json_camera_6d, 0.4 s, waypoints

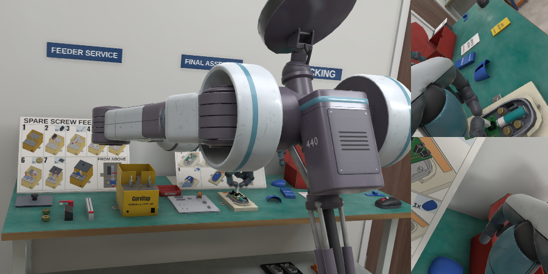R 351 106 1955, 11 98 16, 14 -18 97, 40, tips 21 16 153, 21 100 155, 9 54 93. L 128 197 1675, -13 93 35, -90 4 -44, 0, tips 24 -46 133, 28 -69 136, 9 -56 78. Base. Camera 563, 9 -98 -19
{"right": {"position": [0.351, 0.106, 1.955], "rotation": [-0.984, 0.086, 0.156, 0.139, -0.177, 0.974], "gripper": 0.040, "thumb": [0.021, 0.016, 0.153], "index": [0.021, 0.100, 0.155], "middle": [0.009, 0.054, 0.093]}, "left": {"position": [0.128, 0.197, 1.675], "rotation": [0.425, 0.374, -0.824, -0.896, 0.043, -0.442], "gripper": 0.000, "thumb": [0.024, -0.046, 0.133], "index": [0.028, -0.069, 0.136], "middle": [0.009, -0.056, 0.078]}, "base": [0.000, 0.000, 0.000]}

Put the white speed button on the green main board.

{"right": {"position": [0.350, 0.106, 1.955], "rotation": [-0.984, 0.086, 0.156, 0.139, -0.177, 0.974], "gripper": 0.041, "thumb": [0.021, 0.017, 0.153], "index": [0.021, 0.099, 0.154], "middle": [0.009, 0.054, 0.092]}, "left": {"position": [0.128, 0.203, 1.675], "rotation": [0.432, 0.383, -0.816, -0.893, 0.058, -0.446], "gripper": 0.000, "thumb": [0.025, -0.051, 0.131], "index": [0.028, -0.065, 0.134], "middle": [0.009, -0.056, 0.078]}, "base": [0.000, 0.000, 0.000]}
